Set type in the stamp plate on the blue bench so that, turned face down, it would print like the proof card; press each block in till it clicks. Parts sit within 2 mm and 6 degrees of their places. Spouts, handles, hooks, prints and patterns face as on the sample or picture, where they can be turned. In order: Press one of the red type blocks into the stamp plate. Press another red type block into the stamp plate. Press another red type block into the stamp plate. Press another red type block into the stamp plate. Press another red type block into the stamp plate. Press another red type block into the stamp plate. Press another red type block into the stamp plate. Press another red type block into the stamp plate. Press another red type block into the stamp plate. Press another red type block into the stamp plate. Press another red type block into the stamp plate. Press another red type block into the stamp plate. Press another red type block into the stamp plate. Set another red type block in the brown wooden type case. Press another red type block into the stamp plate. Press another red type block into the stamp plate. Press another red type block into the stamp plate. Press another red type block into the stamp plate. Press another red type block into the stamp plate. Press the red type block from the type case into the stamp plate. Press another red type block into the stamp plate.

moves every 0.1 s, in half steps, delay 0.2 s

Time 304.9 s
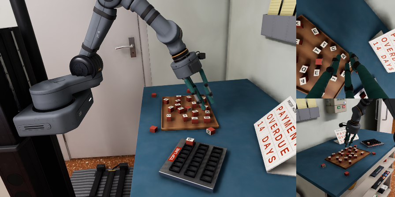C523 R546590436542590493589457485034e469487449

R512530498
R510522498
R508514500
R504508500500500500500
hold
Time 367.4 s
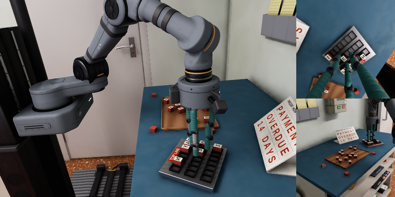C523 R526592373500600500454500411034e482500408

R523482556500434500500
R527492562500426500500
R527498566500422500500
R527500568500420500500
R527500570500420500500
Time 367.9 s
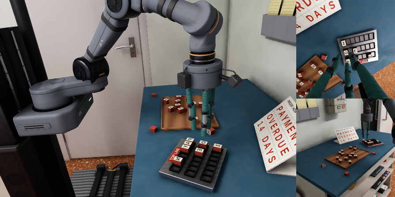C523 R532586387500600500508500400033e482496415

R527500570500420500500
R525500570502420500500
R525500570502420500500
R525500572502420500500
R523500572500422498500
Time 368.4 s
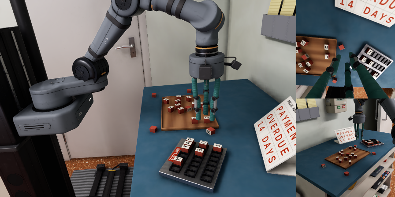C523 R539585406500600500575500434034e485495424

R523500572500422498500
R521500574502420500500
R521500574502420500500
R519500572502420500500
R517500572500422498500
